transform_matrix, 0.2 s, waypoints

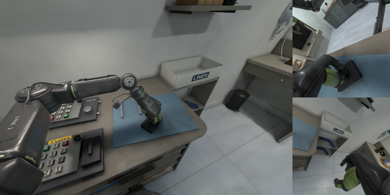R 351 -385 235, -1 0 -100, 100 0 -1, 28, tips 15 17 124, 15 77 125, 6 43 74, -10 40 66, -21 39 60. L 433 46 45, 19 -8 -98, 42 91 0, 11, tips 15 -34 125, 24 -60 126, 6 -60 125, -10 -40 66, -22 -39 59. Base. Head 10 41. Camera 104 13 470, 75 14 -65, 18 -98 0
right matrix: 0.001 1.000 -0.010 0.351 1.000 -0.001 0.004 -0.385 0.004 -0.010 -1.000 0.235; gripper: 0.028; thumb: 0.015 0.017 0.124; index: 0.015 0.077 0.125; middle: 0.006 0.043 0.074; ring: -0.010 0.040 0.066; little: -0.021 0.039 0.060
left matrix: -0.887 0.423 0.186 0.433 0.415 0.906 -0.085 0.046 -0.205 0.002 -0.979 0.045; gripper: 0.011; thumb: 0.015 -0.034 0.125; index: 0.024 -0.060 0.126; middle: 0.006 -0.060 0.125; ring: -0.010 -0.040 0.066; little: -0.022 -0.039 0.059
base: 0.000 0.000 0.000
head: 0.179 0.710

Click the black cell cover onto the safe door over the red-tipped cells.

right matrix: 0.000 1.000 -0.010 0.351 1.000 0.000 0.002 -0.385 0.002 -0.010 -1.000 0.235; thumb: 0.015 0.017 0.125
left matrix: -0.887 0.423 0.186 0.434 0.414 0.906 -0.084 0.046 -0.204 0.003 -0.979 0.044; gripper: 0.000; thumb: 0.016 -0.048 0.120; index: 0.023 -0.055 0.124; middle: 0.006 -0.055 0.123; ring: -0.010 -0.040 0.063; little: -0.021 -0.039 0.056
